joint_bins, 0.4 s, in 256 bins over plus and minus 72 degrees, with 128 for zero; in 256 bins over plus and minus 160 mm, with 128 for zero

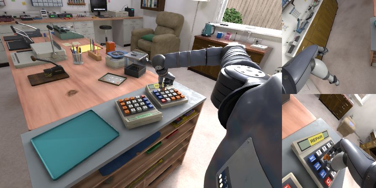R joints 91 108 -106 105 54 -95 122, 244 -672 75, 0 1 -100, -52 -85 0, 7, tips 16 31 124, 16 62 125, 7 45 63, -10 42 56, -22 42 51. L joints 87 51 -60 120 68 -99 61, 503 197 294, 0 0 -100, -100 0 0, 96, tips 15 12 123, 21 -106 124, 4 -106 125, -13 -107 122, -28 -104 102. Torso joints 616. Base. Camera 255 123 534, 13 -83 -55, -98 -19 6

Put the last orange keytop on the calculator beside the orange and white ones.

132 129 126 103 133 126 129 0 128 128 128 128 128 128 128 128 128 128 128 128 128 128 128 128 128 128 128 128 128 128 255 128 128 128 128 128 128 128 128 128 128 128 128 128 128 128 128 128 128 128
